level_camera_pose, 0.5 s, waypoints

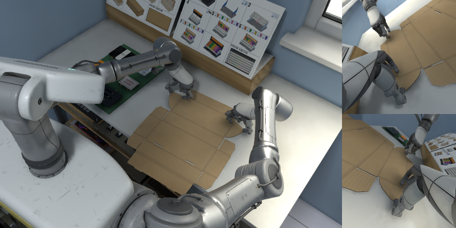R 280 1069 818, -4 100 4, -74 -6 67, 30, tips 14 18 122, 16 82 124, 6 47 80, -11 43 72. L 48 1051 965, -16 99 7, -90 -17 40, 31, tips 13 -12 125, 18 -72 121, 7 -47 77, -11 -43 69. Base. Camera 1854, 1 77 64, 100 -1 0
R570767454496600504426494567030t500500500i500500500m500500500r500500500 L512763491484599507410483540031t500500500i500500500m500500500r500500500 B500500500

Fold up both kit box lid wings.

R569768455495600505426493567015t501507499i501494499m500500497r500500497 L515757489517598492410519540020t503484495i498491502m500500503r500500502
